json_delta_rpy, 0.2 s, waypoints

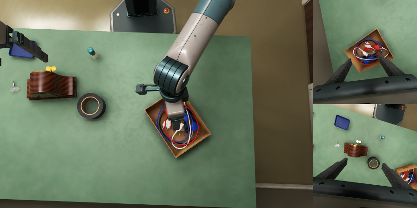R 657 -352 354, 0 0 -100, 0 100 0, 128. L 842 95 206, 26 8 -96, -96 -6 -27, 99. Camera 903 27 906, -14 2 -99, 9 100 0

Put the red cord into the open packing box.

{"right": {"position": {"x": 0.1, "y": -0.1, "z": -0.1}, "rotation": {"roll": 0.0, "pitch": -0.1, "yaw": 0.0}}, "left": {"position": {"x": -48.8, "y": -66.6, "z": 35.8}, "rotation": {"roll": 13.7, "pitch": 11.6, "yaw": -29.3}, "grip": 0.97}}
